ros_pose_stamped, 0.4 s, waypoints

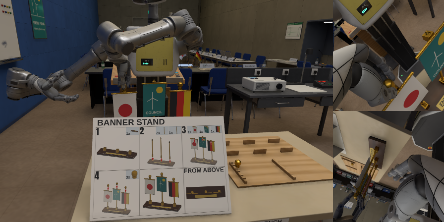R 407 -428 292, 23 91 33, -10 36 -93, 104, tips 9 -10 133, 25 112 135, 7 113 135, -11 113 131. L 495 -175 310, -1 -1 -100, 97 -25 -1, 15, tips 16 -36 134, 25 -65 135, 6 -70 136, -11 -63 132. Base. Camera 1476 -156 509, -94 16 -31, 16 99 2
right_pose: {position: {x: 0.4068, y: -0.4282, z: 0.2925}, orientation: {x: -0.563, y: 0.125, z: -0.023, w: 0.816}}
right_gripper: {position: 0.1037}
right_thumb: {thumb_x: 0.0088, thumb_y: -0.0100, thumb_z: 0.1331}
right_index: {index_x: 0.0249, index_y: 0.1123, index_z: 0.1349}
right_middle: {middle_x: 0.0065, middle_y: 0.1127, middle_z: 0.1353}
right_ring: {ring_x: -0.0114, ring_y: 0.1131, ring_z: 0.1313}
left_pose: {position: {x: 0.4947, y: -0.1750, z: 0.3103}, orientation: {x: 0.791, y: 0.612, z: -0.006, w: 0.001}}
left_gripper: {position: 0.0153}
left_thumb: {thumb_x: 0.0162, thumb_y: -0.0361, thumb_z: 0.1336}
left_index: {index_x: 0.0250, index_y: -0.0653, index_z: 0.1348}
left_middle: {middle_x: 0.0064, middle_y: -0.0699, middle_z: 0.1356}
left_ring: {ring_x: -0.0109, ring_y: -0.0633, ring_z: 0.1316}
base: {forward: 0.0000, left: 0.0000, turn_left: 0.000}

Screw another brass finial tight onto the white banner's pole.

right_pose: {position: {x: 0.4068, y: -0.4278, z: 0.2927}, orientation: {x: -0.563, y: 0.125, z: -0.023, w: 0.816}}
left_pose: {position: {x: 0.4940, y: -0.1750, z: 0.3102}, orientation: {x: 0.851, y: 0.525, z: 0.000, w: -0.003}}
left_gripper: {position: 0.0157}
left_thumb: {thumb_x: 0.0161, thumb_y: -0.0356, thumb_z: 0.1326}
left_index: {index_x: 0.0247, index_y: -0.0664, index_z: 0.1347}
left_middle: {middle_x: 0.0059, middle_y: -0.0709, middle_z: 0.1355}
left_ring: {ring_x: -0.0109, ring_y: -0.0644, ring_z: 0.1316}
base: {forward: 0.0000, left: -0.0002, turn_left: 0.000}
